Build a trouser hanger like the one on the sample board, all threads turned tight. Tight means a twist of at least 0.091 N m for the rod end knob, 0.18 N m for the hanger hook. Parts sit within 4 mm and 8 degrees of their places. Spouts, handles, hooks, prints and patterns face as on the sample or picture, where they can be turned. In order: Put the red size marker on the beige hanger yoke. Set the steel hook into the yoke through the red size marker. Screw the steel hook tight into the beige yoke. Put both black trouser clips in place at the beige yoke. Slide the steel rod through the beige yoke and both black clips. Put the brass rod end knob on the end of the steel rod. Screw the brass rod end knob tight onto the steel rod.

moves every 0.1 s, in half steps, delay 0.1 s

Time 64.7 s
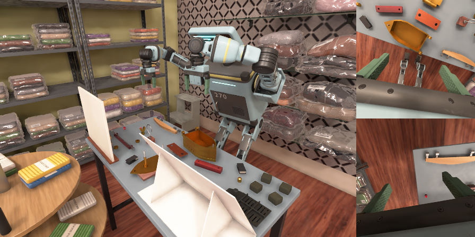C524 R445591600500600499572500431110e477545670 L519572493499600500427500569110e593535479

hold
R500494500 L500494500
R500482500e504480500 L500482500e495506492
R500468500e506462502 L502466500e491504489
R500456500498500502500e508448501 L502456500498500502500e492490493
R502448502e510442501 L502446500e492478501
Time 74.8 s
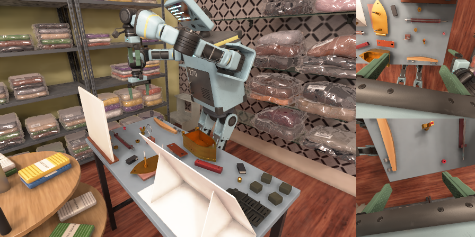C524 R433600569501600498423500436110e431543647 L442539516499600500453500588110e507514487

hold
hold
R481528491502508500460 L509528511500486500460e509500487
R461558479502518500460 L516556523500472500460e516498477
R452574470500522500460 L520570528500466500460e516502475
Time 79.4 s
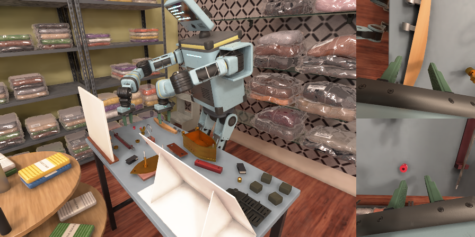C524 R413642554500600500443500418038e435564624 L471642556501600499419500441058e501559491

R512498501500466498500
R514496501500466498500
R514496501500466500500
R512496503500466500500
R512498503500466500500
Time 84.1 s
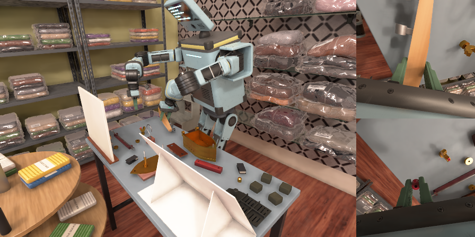C524 R430615558500600499531499405015e431548635 L470638556464592513411470466035e508558480

R585458540502492498500 L498476504508522527500
R585456540502492498500 L496474504508522527500
R585454538500492498500 L498472504506522529500
R585454538500492498500e501470516 L500472506506520529500
R585458540500492498500 L500472506508520527500e538526471
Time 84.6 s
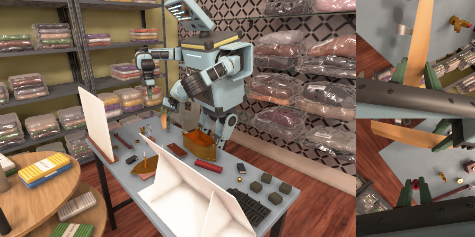C524 R452602569500600499539499408015e431542643 L469630557446579528416449482035e515559472

R576462536500494500500 L499474508508520525500e569574465
R566466529500494500500 L498478504506518523500e596614473
R558468524502494498500 L498478500504516522500e603614486
R554472524502494498500 L498476500506518527500e597592495
R543478519 L500474502506520529500e582566498
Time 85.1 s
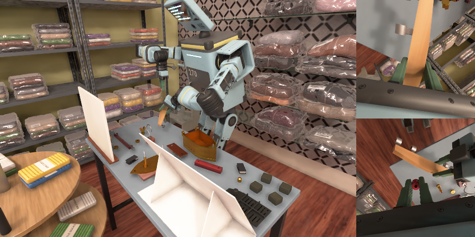C524 R472592579500600499545499411015e431534644 L469624559436564543427432493035e535579465

R521488510 L500472502506520529500e562538497
L502472504506520529500e547518493
L502472504506522529500e535506493
L502472506508522529500e529502492
L504472506508522527500e521498491
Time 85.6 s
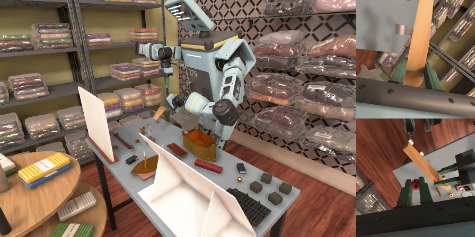C524 R478589581500600500546500411015e431532643 L469616560432543560448415502035e551589464

L504472506506522527500e513494491
L504472504506522527500e505488490
L504472504508522529500
L504472504508522529500
L504472504506522527500
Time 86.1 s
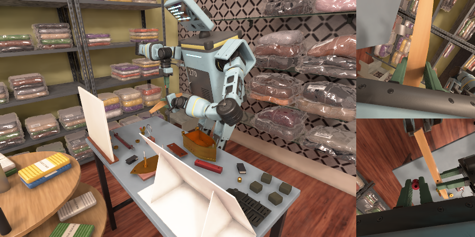C524 R478589581500600500546500411015e431532643 L470608561438520576473404504035e554586461

L506472504506522527500e475466490
L506474504506520525500e473466492
L506480502507516521500e472468494
L504486502505510514500e478476496
Le488488499
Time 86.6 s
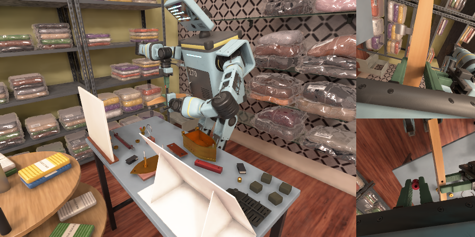C524 R478589581500600500546500411015e431532643 L471602562451502587498400501035e547577458

L500498500500502502500
hold
hold
R502502470
R502504440500498500500
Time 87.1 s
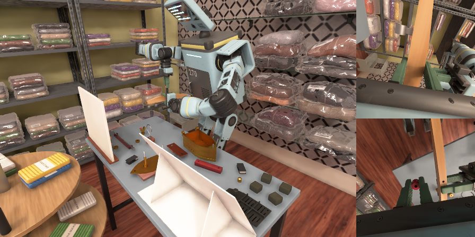C524 R478589581500600500546500411015e431532643 L472601562453500588501400501035e545575458

R503508430
R505508434
R506508452
R504508472
R503506486
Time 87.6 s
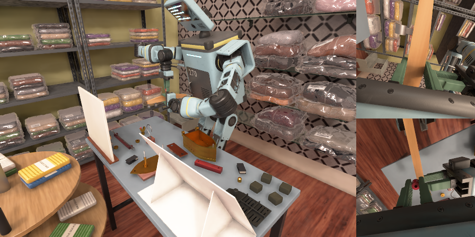C524 R479590565500600500547500412015e432534627 L472601562453500588501400501035e545575458

hold
hold
hold
R500502500
R500506500
R500510500
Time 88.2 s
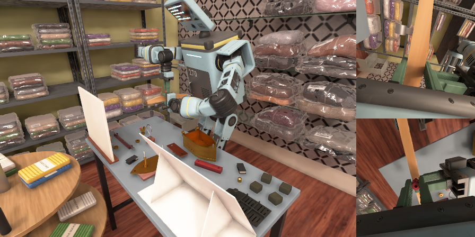C524 R479592563500600500547499412015e433534625 L472601562453500588501400501035e545575458

R500510500500500498500
R500510500
R500510500
R500510500
R500510500
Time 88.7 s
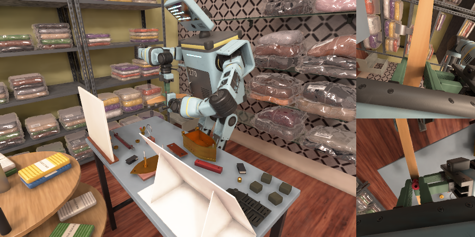C524 R479594563501600500547499412015e432536625 L472601562453500588501400501035e545575458

R500510500
R500508500
R500498500 L500498500
hold
hold
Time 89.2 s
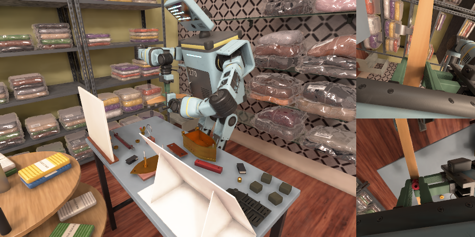C524 R479595563501600500547499412015e432537625 L472601562453500588501400501035e545575458

hold
hold
hold
R502500500500500500510
hold
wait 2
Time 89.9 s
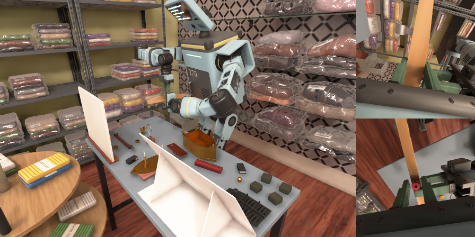C524 R479595563501600500547499412025e432537625 L472601562453500588501400501035e545575458

R500492500
R500470500
R498452498500502500500
R495448490500506500500
R490454475500514500500
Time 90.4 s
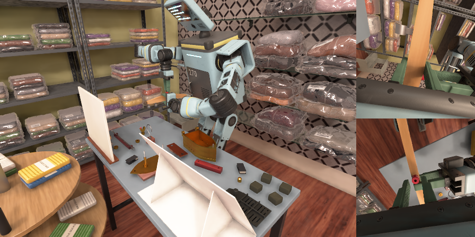C524 R479588563501600499546499411025e433534625 L472601562453500588501400501035e545575458

R481462456500522500500
R474474444500528500500
R473480436500532500500
R471484434500534502500
R469490432500534502500
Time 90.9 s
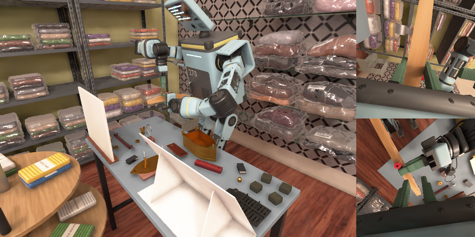C524 R473579549502600500523499403025e435529618 L472601562453500588501400501035e545575458

R469494430500534500500e519490453
R469498430500534500500
R469502430498534502500
R471508434498534502500
R472520440500536502500
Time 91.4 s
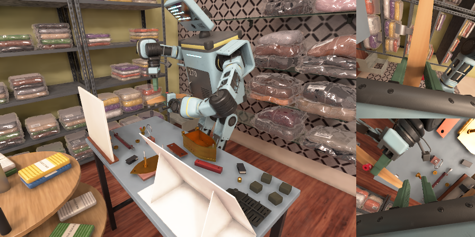C524 R465579530501600500490500400025e441527605 L472601562453500588501400501035e545575458

R478536450500536502500
R481552458498534500500
R485564465498534500500
R486568469498534502500
R486570471498534502500
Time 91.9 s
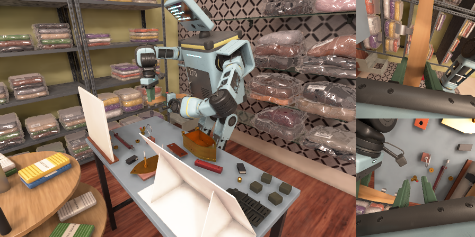C524 R459592517501600500457500410025e446533594 L472601562453500588501400501035e545575458

R486570469500534500500
R486568469500534500500
R488566471498532502500
R488566473498530502500
R490560479500524500500
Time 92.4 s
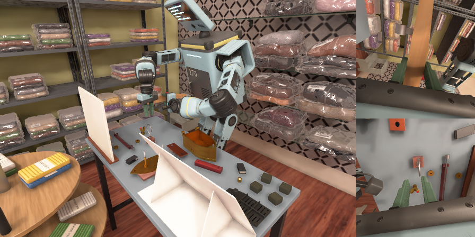C524 R456611509501600499431500428025e452544586 L472601562453500588501400501035e545575458

R495548486500516500500
R499530492
R498514498498502502500
hold
R500500500500500500500
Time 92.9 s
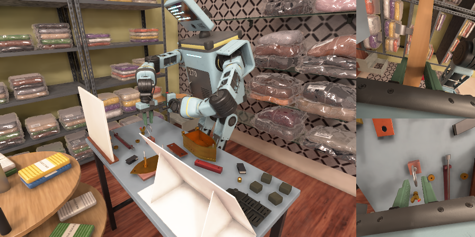C524 R454620506500600499423500436025e456551582 L472601562453500588501400501035e545575458

hold
hold
R502516504500502500500
R502534506
R502548504500502498500
